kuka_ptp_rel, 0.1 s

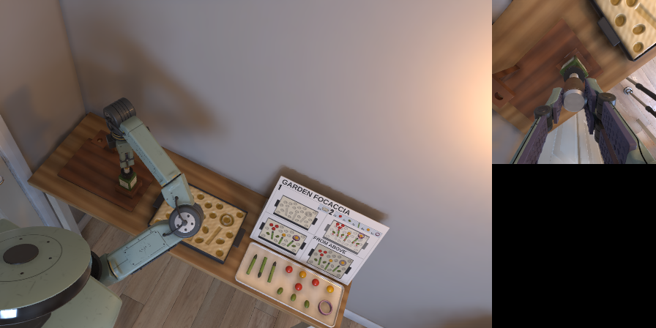R joints 37 115 -61 101 -58 110 111, 605 149 237, 0 0 -100, -55 -83 0, 27. Torso joints 617. Base. Camera 95 -355 1397, 54 11 -84, 49 -85 20

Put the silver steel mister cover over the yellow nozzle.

PTP_REL {A1 0.20, A2 -0.47, A3 -0.47, A4 0.77, A5 -0.41, A6 -0.60, A7 0.10}
GRIP(0.1)
